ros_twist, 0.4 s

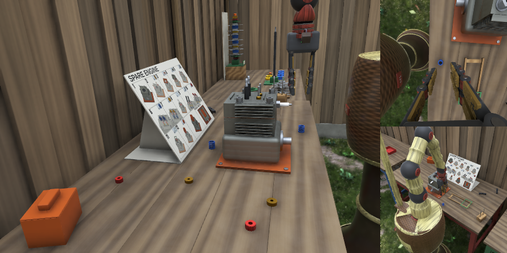R 362 80 162, -1 1 -100, 99 12 0, 34. Base. Camera 405 1088 381, 31 -89 -33, -95 -31 -7

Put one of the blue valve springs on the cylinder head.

twist: {linear: {x: -0.023, y: -0.039, z: -0.204}, angular: {x: -0.01, y: 0.00, z: 0.49}}
gripper: {position: 0.034}
cmd_vel: {linear: {x: 0.000, y: 0.000}, angular: {z: 0.000}}
